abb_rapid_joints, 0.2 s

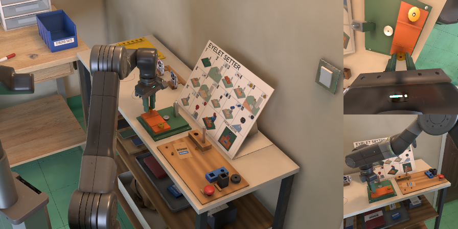R joints -32 53 56 0 71 -56, 635 288 64, 0 0 -100, -100 3 0, 25. Torso joints 425. Base. Camera -493 -709 1136, 63 50 -59, 62 -79 0
MoveAbsJ [-32.4,53.3,55.6,-0.1,71.2,-55.7], vmax, fine, tool0;
g_MoveTo 24.6;
Set_torso [424.8];
Set_base [0.0,0.0,0.0];

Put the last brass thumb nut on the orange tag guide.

MoveAbsJ [-32.4,53.3,55.6,-0.1,71.4,-56.9], vmax, fine, tool0;
g_MoveTo 12.8;
Set_base [-0.1,-0.1,0.0];
